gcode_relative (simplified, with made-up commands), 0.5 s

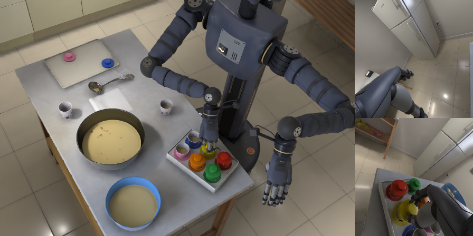R 402 164 95, 0 0 -100, 76 65 0, 24, tips 14 27 125, 24 65 125, 6 66 125, -10 42 57, -22 41 52. L 540 473 335, 0 0 -100, -85 -52 0, 96, tips 15 12 123, 21 -106 124, 4 -106 125, -13 -107 122, -28 -104 102. Base. Camera 1254 585 1522, -48 -34 -80, -66 75 8

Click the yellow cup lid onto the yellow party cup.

T1 G91 G1 X0.9 Y-0.2 Z9.2 A0.0 B0.0 C0.0 S8.6
T1 M100 (middle) 0.1 -1.2 0.2
